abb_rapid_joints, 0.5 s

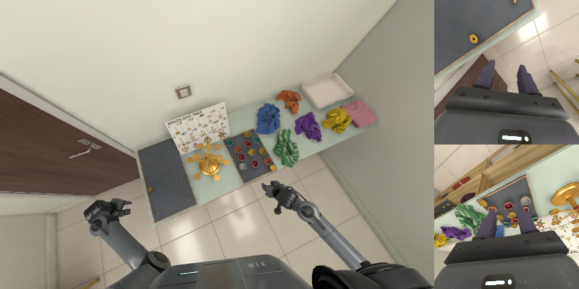R joints -37 39 -11 117 -17 -52 52, 267 -301 235, 35 0 -94, 0 100 0, 46. L joints -7 -7 55 92 -15 -82 26, 229 510 185, 0 0 -100, -92 39 0, 49. Torso joints 771. Base. Head -6 69. Camera 216 -6 1078, 36 -4 -93, -10 -99 0
T_ROB_R: MoveAbsJ [-36.8,38.6,-10.9,117.4,-16.9,-51.6,52.3], vmax, fine, tool0;
T_ROB_R: g_MoveTo 45.7;
T_ROB_L: MoveAbsJ [-7.1,-6.9,55.4,91.8,-15.1,-81.9,26.2], vmax, fine, tool0;
T_ROB_L: g_MoveTo 49.1;
Set_torso [770.6];
Set_base [0.0,0.0,0.0];
Set_head [-5.8,68.7];

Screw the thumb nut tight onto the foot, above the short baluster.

T_ROB_R: MoveAbsJ [-36.8,38.7,-10.9,117.5,-16.6,-51.6,52.2], vmax, fine, tool0;
T_ROB_L: MoveAbsJ [-7.1,-6.9,55.5,91.8,-15.2,-82.0,26.2], vmax, fine, tool0;
Set_base [-68.5,56.6,-14.1];
Set_head [-5.6,68.7];
